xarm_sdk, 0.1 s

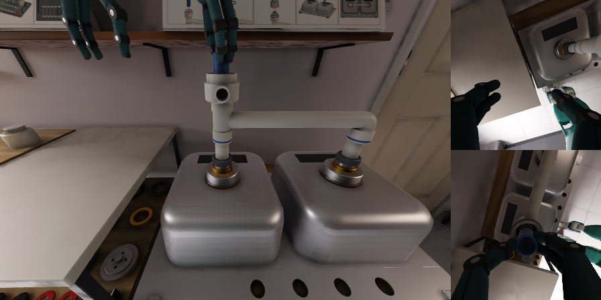R 568 10 284, 4 -17 -99, -94 -35 2, 24, tips 0 -21 145, 12 19 146, -12 21 146. L 557 237 293, 0 -1 -100, -39 -92 1, 83, tips 0 50 145, 12 -50 147, -12 -50 147. Base. Head 0 30. Camera 198 0 268, 87 0 -50, 0 -100 0
right.set_servo_cartesian([568.2, 9.8, 283.7, 178.8, -9.7, -69.3])
right.set_gripper_position(165)
right.move_thumb(0.0, -21.3, 145.1)
right.move_index(11.5, 19.5, 146.1)
right.move_middle(-11.5, 21.1, 146.3)
left.set_servo_cartesian([556.7, 237.1, 292.7, 179.7, -0.3, -23.0])
left.set_gripper_position(559)
left.move_thumb(0.0, 50.4, 145.4)
left.move_index(11.5, -49.6, 147.0)
left.move_middle(-11.5, -49.5, 147.0)
base.move(0.0, 0.0, 0.0)
head.move(0.0, 29.9)

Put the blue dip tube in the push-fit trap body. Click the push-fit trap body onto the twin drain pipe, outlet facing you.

right.set_servo_cartesian([568.3, 9.8, 274.8, 178.8, -9.7, -69.3])
right.set_gripper_position(64)
right.move_thumb(0.0, -5.3, 139.2)
right.move_index(11.5, 7.0, 141.5)
right.move_middle(-11.5, 9.9, 143.1)
left.set_servo_cartesian([556.9, 236.8, 292.6, 179.7, -0.3, -23.0])
left.set_gripper_position(562)
left.move_thumb(0.0, 51.1, 145.6)
left.move_index(11.5, -50.0, 147.0)
left.move_middle(-11.5, -50.4, 146.9)
base.move(0.0, 0.2, 0.0)
